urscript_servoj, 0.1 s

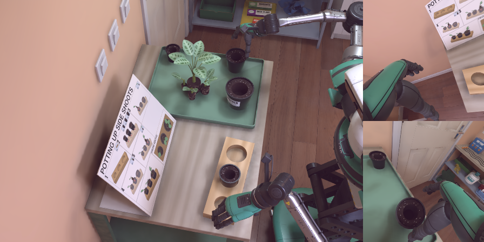R joints 88 113 -77 120 -120 74 -92, 382 -567 137, 22 8 -97, 32 -95 -1, 96, tips 15 -12 123, 24 104 125, 6 106 125, -10 40 66, -21 39 59. L joints 90 58 -51 112 69 -97 45, 511 229 265, 0 0 -100, -100 0 0, 96, tips 15 12 123, 21 -106 124, 4 -106 125, -13 -107 122, -28 -104 102. Torso joints 234. Base. Camera 662 782 1561, -1 -57 -82, -100 6 -3
servoj([1.5347, 1.9801, -1.3442, 2.0997, -2.0885, 1.2834, -1.5990]) # right
rq_move(0) # right
set_thumb([0.015, -0.012, 0.123]) # right
set_index([0.024, 0.104, 0.125]) # right
set_middle([0.006, 0.106, 0.125]) # right
set_ring([-0.010, 0.040, 0.066]) # right
set_little([-0.021, 0.039, 0.059]) # right
servoj([1.5721, 1.0092, -0.8913, 1.9588, 1.2062, -1.6972, 0.7891]) # left
rq_move(0) # left
set_thumb([0.015, 0.012, 0.123]) # left
set_index([0.021, -0.106, 0.124]) # left
set_middle([0.004, -0.106, 0.125]) # left
set_ring([-0.013, -0.107, 0.122]) # left
set_little([-0.028, -0.104, 0.102]) # left
set_torso([0.234])
set_base([0.000, 0.000, 0.0000])

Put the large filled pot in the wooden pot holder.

servoj([1.5238, 1.9725, -1.3582, 2.0965, -2.1030, 1.2666, -1.5833]) # right
set_index([0.024, 0.105, 0.124]) # right
set_ring([-0.010, 0.040, 0.065]) # right
